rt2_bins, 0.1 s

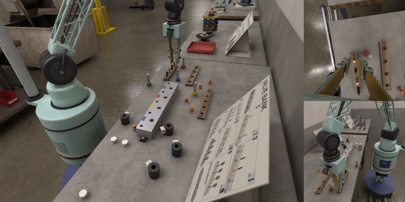R 614 -372 68, 0 0 -100, -26 -97 0, 31. Base. Camera -501 -730 582, 73 36 -59, 40 -92 -7

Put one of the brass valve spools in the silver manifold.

0 128 128 128 128 128 128 255 128 128 128
